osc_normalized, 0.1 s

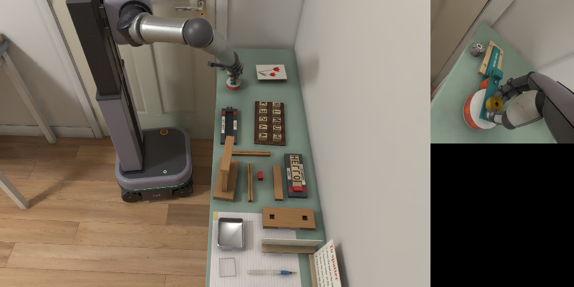R 444 -94 54, -1 1 -100, 51 86 0, 18, tips 13 23 105, 20 55 105, 5 53 105, -9 37 47. Base. Camera 234 -1249 1075, 7 61 -79, 99 -11 0

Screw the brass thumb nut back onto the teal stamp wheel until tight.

[-0.001, 0.007, 0.000, 0.004, 0.002, -0.108, 0.91, 0.000, 0.000, 0.000, 0.000, 0.000, 0.000, 0.000, 0.000, 0.000, 0.000, 0.000, 0.000, 0.000, 0.000, 0.000]
